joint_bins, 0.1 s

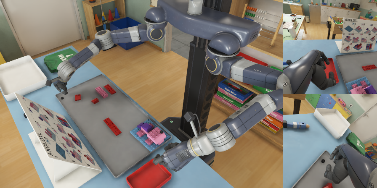R joints 38 79 -88 53 43 -88 94, 624 -418 833, -1 0 -100, 22 -98 -1, 8, tips 17 30 107, 18 63 108, 6 43 74, -10 40 66, -22 39 60. L joints 80 98 -102 88 140 -42 4, 513 303 950, -4 -68 -73, -99 -5 10, 15, tips 17 -26 107, 17 -67 108, 6 -44 74, -10 -40 66, -22 -39 59. Torso joints 499. Base. Camera 831 625 1649, -45 -60 -67, -78 63 -4

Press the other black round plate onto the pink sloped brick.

126 127 128 122 127 130 128 24 128 128 128 128 128 128 128 128 128 128 128 128 128 128 128 128 128 128 128 128 128 128 40 128 128 128 128 128 128 128 128 128 128 128 128 128 128 128 128 128 128 128
